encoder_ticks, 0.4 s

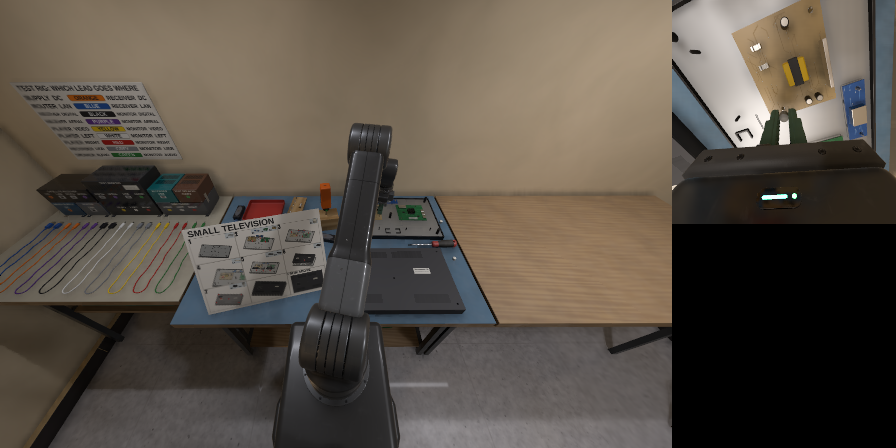R joints 12 67 52 0 60 -86, 699 -207 59, 0 0 -100, 96 -28 0, 12. Torso joints 513. Base. Head 0 45. Camera -86 -1 757, 71 0 -71, 0 -100 0
2189,2813,2643,2050,2734,1067,12,513,0,0,2048,2049,2560

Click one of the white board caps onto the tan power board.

2188,2811,2647,2050,2731,1068,0,513,0,0,2048,2048,2560
